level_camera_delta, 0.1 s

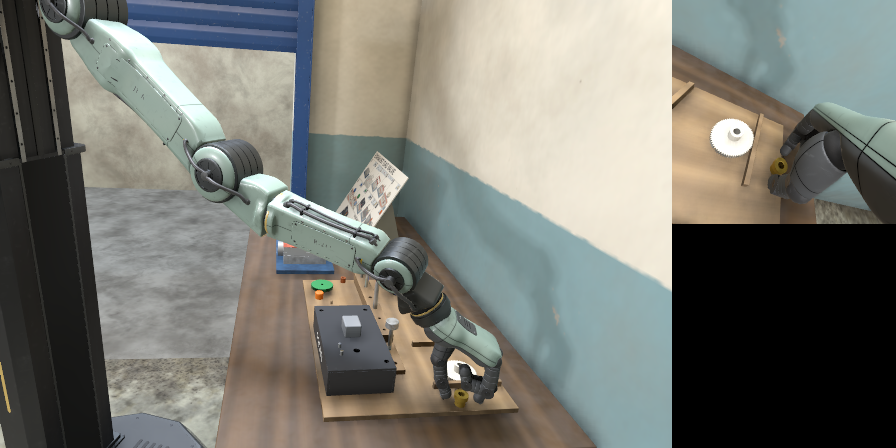R 250 506 640, 3 100 0, 99 -3 -16, 20, tips 19 29 149, 20 84 151, 8 53 89, -14 49 80. Base. Camera 1343, 2 32 95, 100 -7 0

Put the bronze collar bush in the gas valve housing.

R500500500500500500492t500504500i501493500m500500500r500500499 B500500500
